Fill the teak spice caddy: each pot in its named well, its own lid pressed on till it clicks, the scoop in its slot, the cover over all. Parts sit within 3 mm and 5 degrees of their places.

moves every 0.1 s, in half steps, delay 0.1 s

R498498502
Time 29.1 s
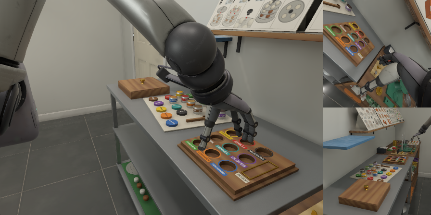C522 R529552336500600500590500544081t513490603i518589604m503590605r489590602e453468348

hold
Ri501500500r500491501
Rm501500500r500464495
Ri502500500m502500500r502446473
Rr502455456
Rr502478459
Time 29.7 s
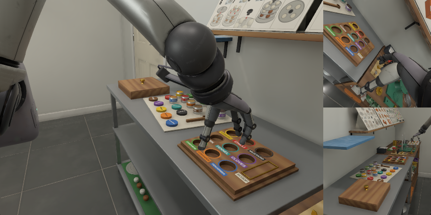C522 R529552336500600500590500544081t513490603i519589604m505590605r490544589e453468349

Rr501496477
hold
Rt500501500i500499500m500499500r500500497
R498508500t500509501i500488501m500491500
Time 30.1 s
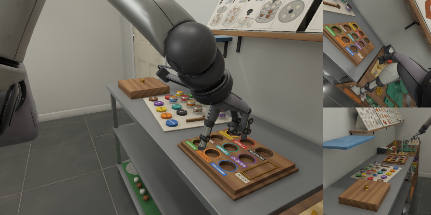C522 R529552336500600500590500544081t513490603i520589604m505589605r492533556e453468349

R498520500t500511501i500486501m500488500
R498544500t500510501m500488500
R500568502t500506500m500495500
R500586502t500505500i500498500m500495500
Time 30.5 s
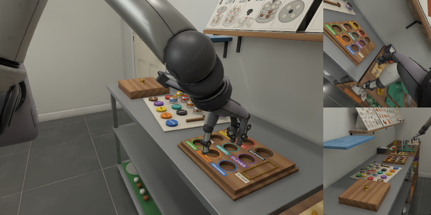C522 R529558336500600500590500544063t513501605i520575605m505577605r491533555e456469347

R500596502t500515500i500493500m500494499r500501499
R498588500t500502500i500499500m500498500r500501500
R496572500i500501500
R496546502t500495500r500500501
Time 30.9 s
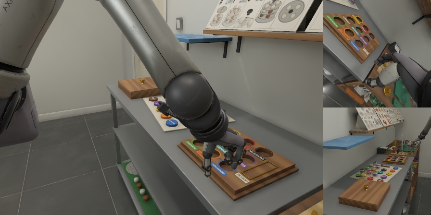C522 R529572336500600500590500544054t513507605i520572605m505574605r491534555e464473344

R498524502
R498508502
hold
hold
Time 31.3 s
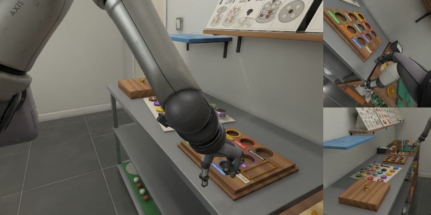C522 R529575336500600500590500544057t513505605i520574605m505574605r491534556e467475344

hold
hold
hold
R498496502
hold
hold
R496498502
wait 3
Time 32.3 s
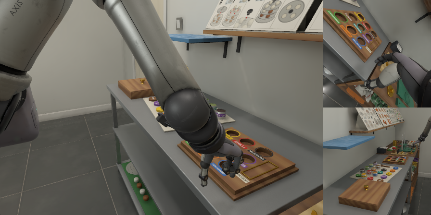C522 R529575336500600500590500544057t513505605i520574605m505574605r491534556e466474344

hold
B502501505
B504503514
B507504524
B510506533
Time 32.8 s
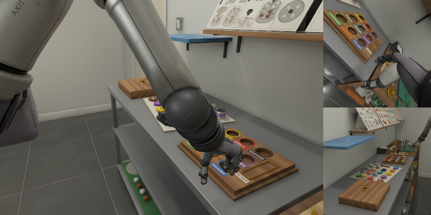C522 R529575340500600500589500546057t513505605i520574605m505574605r491534556e467474348

B513508542
B515510550
B517511557
B519513564
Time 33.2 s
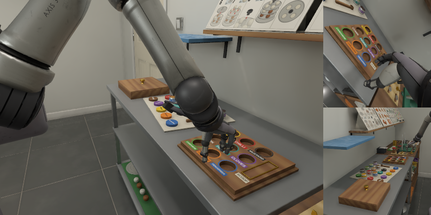C522 R533575363500600500582500557057t513505605i520574605m505574605r491534556e471474365

B521514570
B522516575
B523516579
B524517582
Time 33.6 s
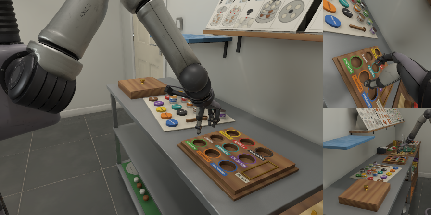C522 R533575402500600500568500573057t513505605i520574605m505574605r491534556e472474391

B525517585
B525518585
B525517585
B524517583
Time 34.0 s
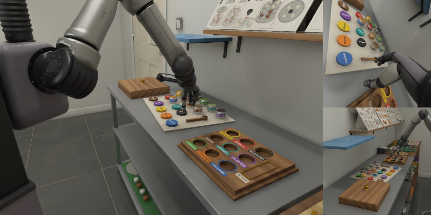C522 R523575446500600500548500587057t513505605i520574605m505574605r491534556e466474421

B524516581
B523516577
R498498500 B522515573
B520514568
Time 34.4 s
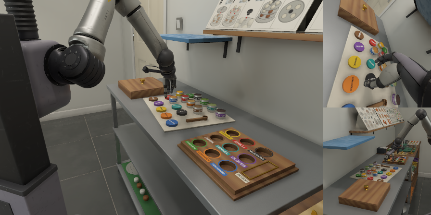C522 R503575485500600500527500596057t513505605i520574605m505574605r491534556e454474446

B518512561
B516510553
B513509546
B511507538
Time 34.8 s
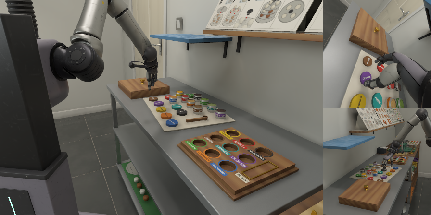C522 R483575510500600500510500599057t513505605i520574605m505574605r491534556e442474462

B508506528
B506503518
B503502509
hold
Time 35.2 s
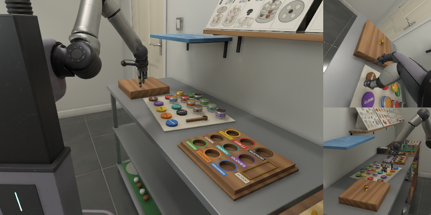C522 R473575519500600500503500600057t513505605i520574605m505574605r491534556e437474468

hold
hold
hold
hold
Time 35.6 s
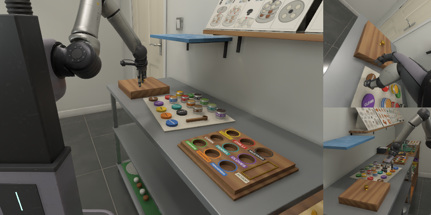C522 R473575519500600500502500600057t513505605i520574605m505574605r491534556e437474467

R516500499500506500500
R536504498500512500500
R570508496500522500500
R600512497500532500500
R626516496500540500500
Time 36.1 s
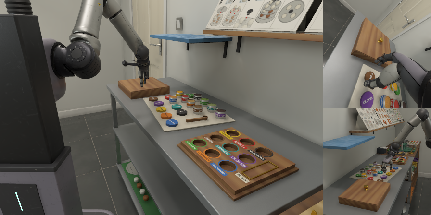C522 R480576519500600500510500600057t513505605i520574605m505574605r491534556e442476469

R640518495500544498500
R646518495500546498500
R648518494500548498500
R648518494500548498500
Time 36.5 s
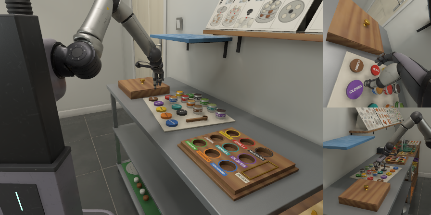C522 R501579519500600500533500595057t513505605i520574605m505574605r491534556e453482472

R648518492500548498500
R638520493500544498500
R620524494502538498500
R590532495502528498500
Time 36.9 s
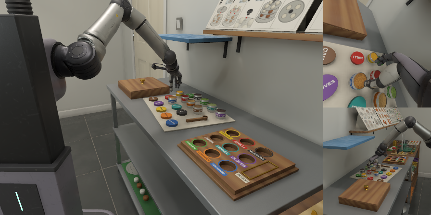C522 R524582518500600499555501583057t513505605i520574605m505574605r491534556e463491475

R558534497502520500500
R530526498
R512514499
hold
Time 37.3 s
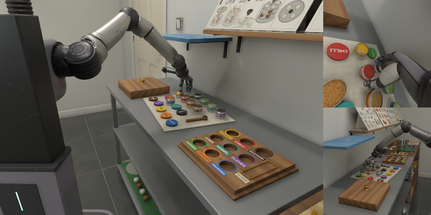C522 R534587517499600500564500577057t513505605i520574605m505574605r491534556e467497477

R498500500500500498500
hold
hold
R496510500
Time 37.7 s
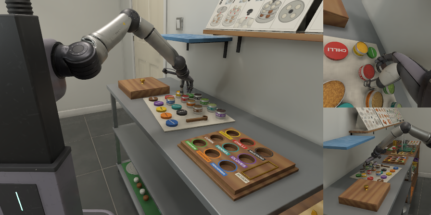C522 R534588518500600500564500577057t513505605i520574605m505574605r491534556e467498477

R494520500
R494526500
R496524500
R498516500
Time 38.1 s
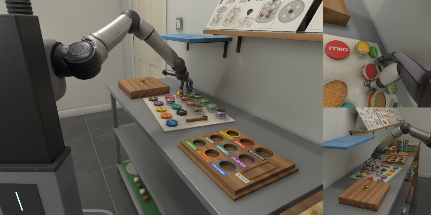C522 R534591518500600500564500577057t513505605i520574605m505574605r491534556e468499477

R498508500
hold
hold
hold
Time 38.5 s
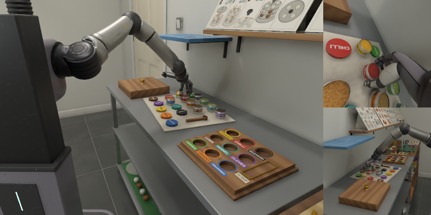C522 R534593518500600500564500577057t513505605i520574605m505574605r491534556e469500477

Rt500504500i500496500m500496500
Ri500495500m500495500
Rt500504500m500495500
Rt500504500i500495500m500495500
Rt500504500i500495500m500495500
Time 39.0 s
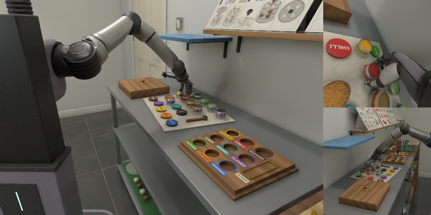C522 R534593518500600500564500577048t513509605i520569605m505569605r491534556e469500477

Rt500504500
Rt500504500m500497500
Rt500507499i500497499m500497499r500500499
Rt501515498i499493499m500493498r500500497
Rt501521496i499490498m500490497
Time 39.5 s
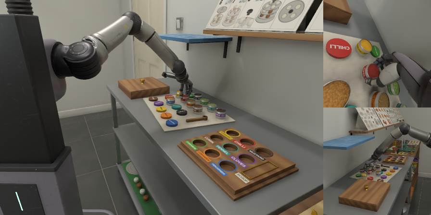C522 R534593518500600500564500577041t513512605i520565605m505566605r491534555e469500477

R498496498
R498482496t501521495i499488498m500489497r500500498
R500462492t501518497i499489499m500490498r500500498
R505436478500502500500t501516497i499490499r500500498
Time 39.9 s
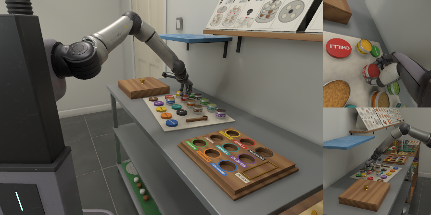C522 R534592518500600500564500577039t513513604i520565605m505565605r491534552e468499477

R512418461t501514498i499492499m500492499r500500498
R523424435500504500500t501511498i499494499m500494499r500500498
R532442412500506500500t501508499i499496499m500496499r500501498
R538466390500508500500t501506499r500501498e528462451
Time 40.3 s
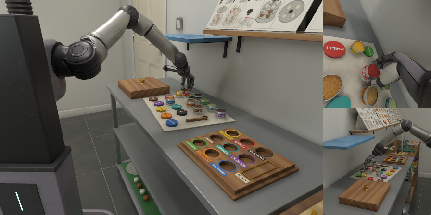C522 R536581511500600500565500576040t513512604i520564605m505565605r491534550e467491473

R546482374500508500500t500505500i500497500m500497500r500501499e541470444
R547492365500510500500t500507499m500497499e547478440
R549496361500510500500t500511499i500495500m500495499e549486441
R549498359500510500500t501513498i499494499e549492443
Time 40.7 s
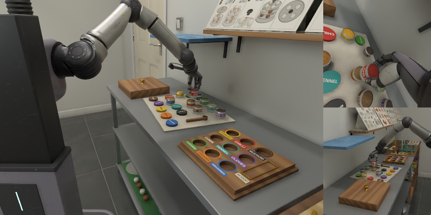C522 R544578492500600500569500573041t513512604i520565606m505565605r491535548e473487464

R549498359498508500500m500494499r500501499e549500445
R549500359498508500500t501510499i499495499m500495499
R551500359498510500500t500509499
R551502359500510500500t500508499
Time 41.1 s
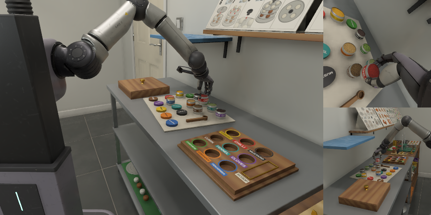C522 R552578470500600500572500569040t513512604i520564605m505565605r491536547e481487455

R551504359500510500500i500496499m500496499
R549506359498510498500r500500501
R549508361496510496500e547532446
R549508361494510494500t501511499i499495500m500495499e547536444
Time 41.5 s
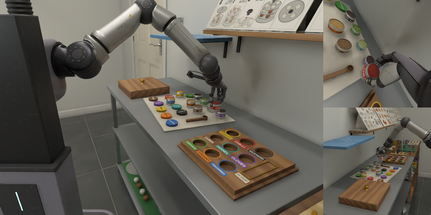C522 R560579448500600500576500565040t513512604i520564605m505565605r491536548e489491448

R549510361492508492500t501512499i499494500m500494499r500500499e545540444
R549510361492508492500e545548446
R547510365492508494500t500511499
R544512374492510494500t500509499i499495499m500495499e542566456
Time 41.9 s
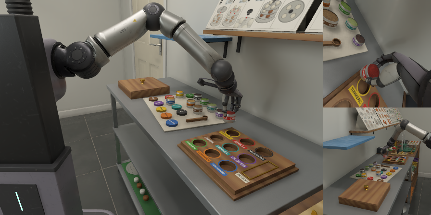C522 R569581426503600496579500562040t513512605i520564606m505565606r491536547e496498439

R538516386492508494500t500507499i499496499m501496499e538570460
R530524412492506494500t500505499i499497499m501497499r500499502
R519528441492504494500i500498500
R510522469t501509499i500497500r500499502
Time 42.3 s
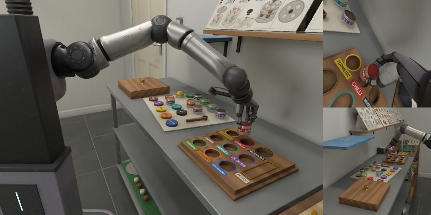C522 R575584408505600492581500558041t513511604i520564605m506564605r491536548e501508433

Rt501513499i499495500m500495499
Rt501515498i499493499m500493498r500501499
R498500500t501513499
R498498500500500498500t501511499i499494499m500494499r500501498
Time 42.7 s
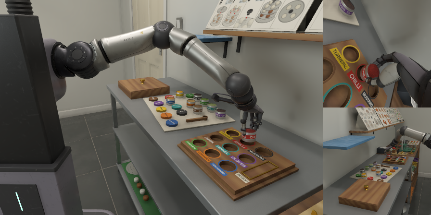C522 R576586406507599490582500558040t513512604i520564606m506565605r491536549e501509432

Rt501509499i499495499m500495499
Rt500508499i499496499m500496499
R496498502t500507499m500497499r500500501
Rr500499501
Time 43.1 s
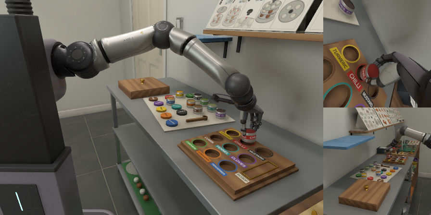C522 R576586406507599490582500558040t513512605i520564605m505565605r491536547e501509432

Rt500510499m500496499
Rt501514498i499494499m500494498
R498502502t501516497i499493499m500493498r500501499
R498506504t501515498
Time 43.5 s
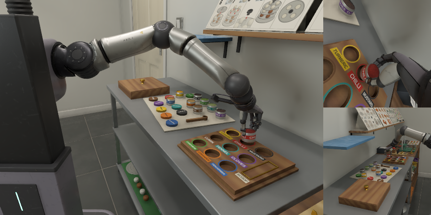C522 R576586406507599490582500558040t513512604i520564605m505564605r491535548e501509432

R498510504t501514498
R498510504
R496510504t501512498i500494499m500494499
R494510506
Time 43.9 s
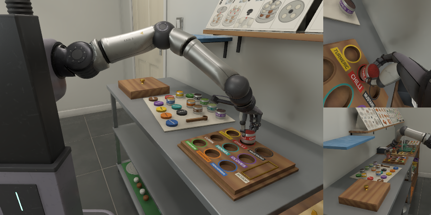C522 R576588406507599490582500558040t513512604i520564605m505564605r491536547e501510432

R496512502506500504500t500511499m500495499
R500514498510500509500i499495500
R502518494515500511500t500510499
R502518494515500511500
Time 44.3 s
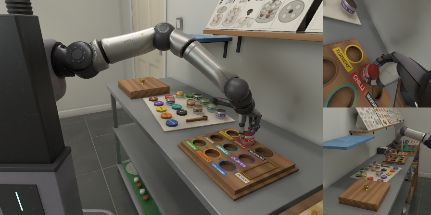C522 R576590406505600493582500558040t513512604i520564605m505565605r491536547e502513430

R500514496t501509499m500496499
Rt501508499i499496499
Rt501507499i499497499m500497499r500499501
Rt501506500r500499502
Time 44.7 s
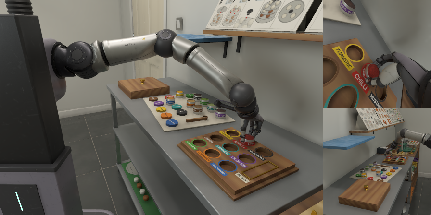C522 R576592406501600499582500558040t513512604i520564605m505565605r491536547e503516428

Rt501509499i500496499m500496499
R498498502t501514498i500493499m500494499
Rt501513498i500494499r500500499
Rt500504500i499498500m500498500r500500499
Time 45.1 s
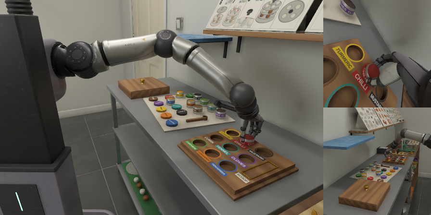C522 R576593406501600499582500558040t513512604i520564605m505565605r491535549e503516428

R498496502t500498500i499501500m500501500
Rt500497500i499503500m500502500
R498494502t500496500i500504500m500504500
R498480502t500496500i500505500m500505500
R496464504t500495500i500507500m500507500r500499503
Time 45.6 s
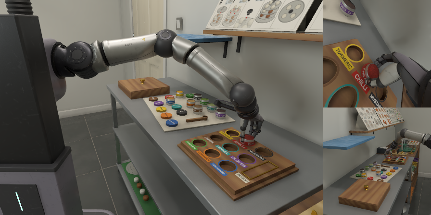C522 R576592406501600499582500558048t513508604i520568605m505568605r491535548e503515428

R493450514r500499505
R488446531r500498505
R479458559502498500500r500499504
R468472588502496502500m500501500r500500503e474442545
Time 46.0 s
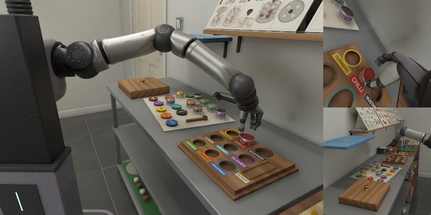C522 R575584410501600499582500558057t513504604i520573605m505574605r492533553e501510432

R460486612
R452494629500494502500
R449498637500494500500
R447498641500494500500
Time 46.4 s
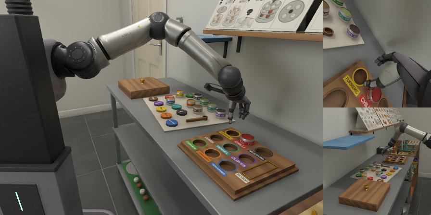C522 R569583428500600500580500560057t513504604i520574605m505574605r491534555e496500442

R447500641500494500500e455456558
R447498641500494502500e455462554
R447500641500494502500
R447498641500494500500
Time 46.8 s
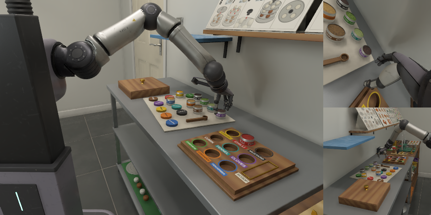C522 R561583450500600500578500562057t513504604i520574605m505574605r491534555e488493451

R447500639500494500500
R449500639
R449500639500494500500
R449498639
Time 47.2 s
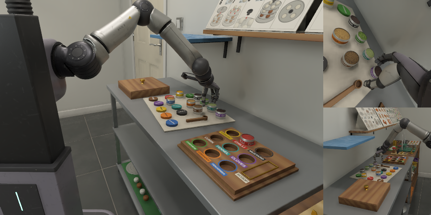C522 R553583472500600499576500564057t513504604i520574605m505574605r491534555e481491460

R447498641502494500500e458500548
R447498641502494500500e458506548
R449500639e458512548
R449500639500494500500
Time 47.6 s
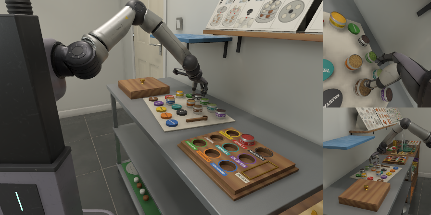C522 R545583494500600500574500567057t513504604i520574605m505574605r491534555e473491468

R449500639
R449498639500494500500
R449498639500494500500
R449500637
